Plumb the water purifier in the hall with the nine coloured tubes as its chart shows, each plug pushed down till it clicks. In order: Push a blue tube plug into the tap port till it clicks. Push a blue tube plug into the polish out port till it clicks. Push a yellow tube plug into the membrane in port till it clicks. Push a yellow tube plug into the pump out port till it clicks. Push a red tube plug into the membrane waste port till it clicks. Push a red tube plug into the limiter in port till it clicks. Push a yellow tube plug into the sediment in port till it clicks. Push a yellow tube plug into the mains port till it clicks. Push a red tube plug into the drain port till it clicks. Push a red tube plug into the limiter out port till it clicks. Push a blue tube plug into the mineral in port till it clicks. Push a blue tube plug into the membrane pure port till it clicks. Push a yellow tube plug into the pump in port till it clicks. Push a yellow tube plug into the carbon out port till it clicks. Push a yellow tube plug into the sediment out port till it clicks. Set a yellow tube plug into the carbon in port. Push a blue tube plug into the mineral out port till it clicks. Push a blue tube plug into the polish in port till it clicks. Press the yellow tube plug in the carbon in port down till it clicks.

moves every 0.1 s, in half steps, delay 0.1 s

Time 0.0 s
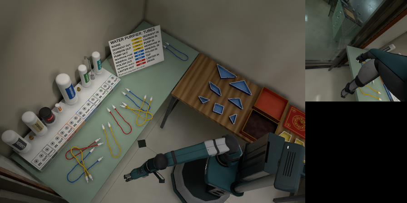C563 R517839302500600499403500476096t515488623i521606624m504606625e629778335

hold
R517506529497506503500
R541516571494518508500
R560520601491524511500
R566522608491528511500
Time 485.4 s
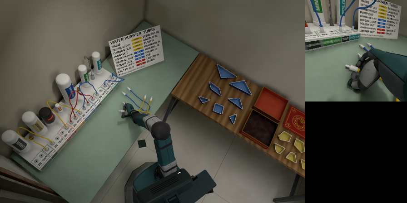C563 R490896426450586504508501600013t518527606i518567607m506544574e542780351

hold
Ri500496500
Ri500495500
Ri500495500
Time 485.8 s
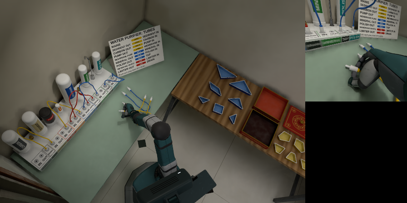C563 R490896426450586504508501600007t519531607i518563608m506543574e542780350

Rt499502499i500495500
Rt499503499i500500501
Rt499500499i500499499
Rt500507496i501492496m500500498
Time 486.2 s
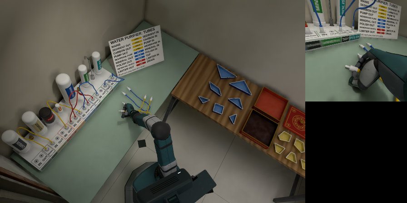C563 R490896426450586504508501600004t518533606i518560608m506543574e542780350

Rt501513493i503486493m500500497
Rt501516492i503484492m500500497
Rm500500497
Rt501516492m500500497
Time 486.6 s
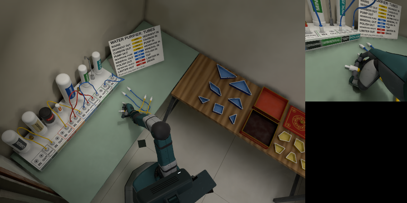C563 R490896426450586504509501600002t518534606i520557607m506544571e542780351

Ri501485491m500500497
Ri502485492
Rt501509495i501492495m500500501
Rt500499499i499503499m500500505
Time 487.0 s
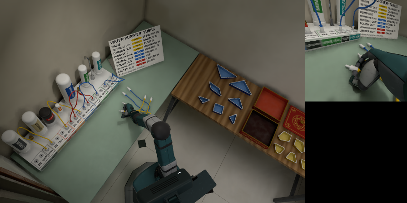C563 R490896426450586504508501600001t518534606i519558607m506544568e542780350

Rt500494501i499509500
Rt499493502i498509501m500500505
Rt499492503i498508501
Rt499493501i499506501
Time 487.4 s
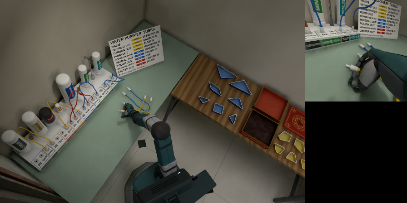C563 R490896426450586504508501600010t518530606i518565607m506543573e542780351

Ri499504501
hold
Rt499503500i500499500
R500502500t500507498i501495498m500500497
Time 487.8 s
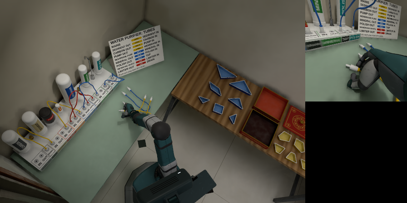C563 R490896426450586504508501600016t518525606i517569607m506543574e542780350

R498498499t500511497i501491497
R498494499t500510497m500500497
R498494499t500496501i500502502m500500499
R499498498500500500500i499505503m500500502
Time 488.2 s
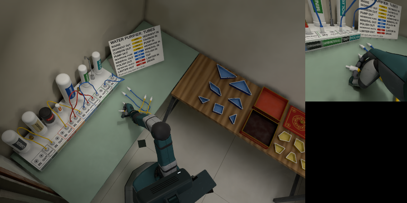C563 R490895426450586503508501600003t518535604i518562605m506543571e542780350

R500500500t500492502i499505502
Rt499497501m500500503
Rt500504500i501495500
Rt500504500i501495500
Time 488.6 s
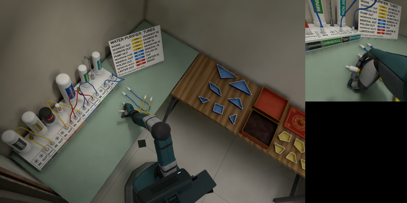C563 R490895426450586503508501600013t517527606i517567608m506543574e542780350

Rt500504500i500495500
Rt500503500i500495500
Ri500495500
Rt500502500i500495500
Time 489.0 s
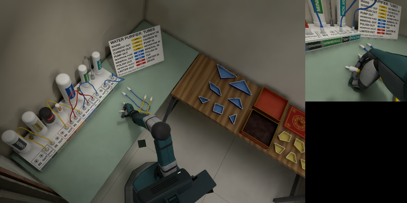C563 R490895426450586503508501600005t517532606i518560608m506543574e542780350

Rt500499500i500499500
Rt501505497i501494496m500500498
Rt502512493i503488492m500500497
Rt502516492i503486491m500500497
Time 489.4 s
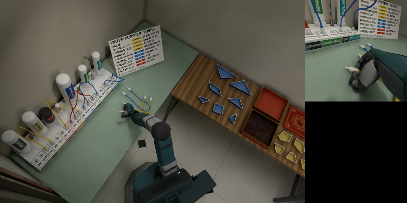C563 R490895426450586503508501600003t518533606i518558607m506543573e542780350

Rt501515492m500500497
Rt501514493i500486492m500500497
Rt501509495i501490495m500500497
Rt500507497i500492496m500500497
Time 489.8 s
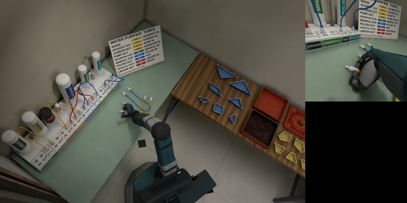C563 R490895426450586503508501600002t518534606i519558608m506543569e542780350

Ri500492496m500500497
R500498500m500500497
R500492500m500500497
R500484500505500503500
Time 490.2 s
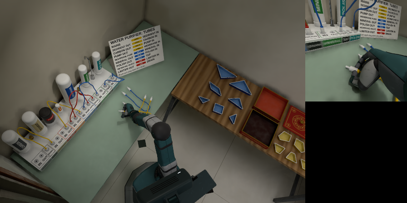C563 R490895426450586503508501600002t518534606i518558608m506543565e542780350

R499472498515500508500
R501462496527500515500m500501499
R503454495535500521500
R505448495536502525500t501508496i502491495m500502499
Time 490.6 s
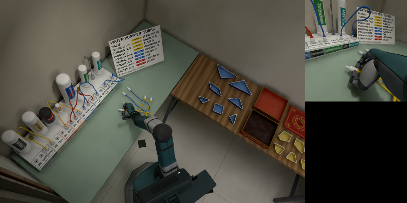C563 R490886426442579518509484598002t518534606i518558608m506544563e544777346

R503440495538504533500t501510495i502489494
R505432495542504538500t501512494i502488493
R505426495543504542500t501513493i503487492
R505422495542504544500t501515491i503485490
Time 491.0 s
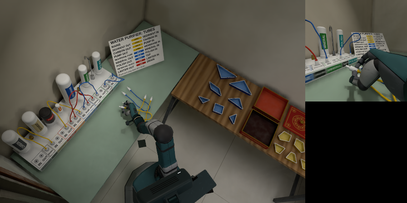C563 R490871425426554540519460590003t518534606i518557608m506545563e544777346

R505420495543502548500t501516491
R507414494541500549500i503484490
R509406493537498550500
R514398492533494551500i502485490
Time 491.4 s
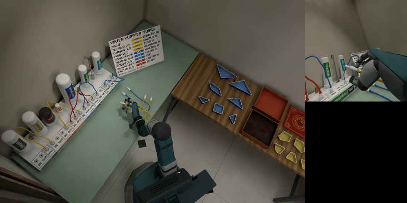C563 R491854425415519550534446577002t518534606i520557608m506545563e542779350

R527390486529492550500
R538382479524492549500
R544374473522492541500
R544366473521494531500
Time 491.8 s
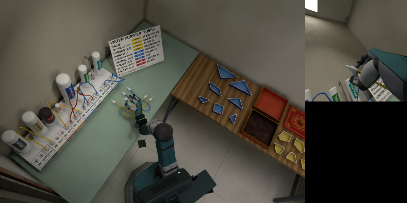C563 R497829421413479545549446569002t518534607i519557608m506545563e545778347

R537360475518498520500
R529356477517502510500
R523354477516504504500
R509358474511502503500
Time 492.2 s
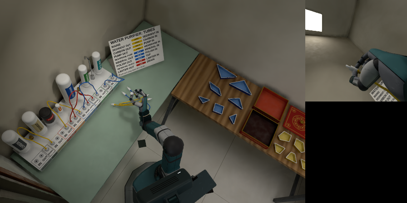C563 R504794414417462541556443561003t518534607i519557608m506545563e558769322

R479368471509494502500t502515491i502487492
R444386466507484502500t502516490i503486491
R405420461502474501500i502485491
R397456459500472500500
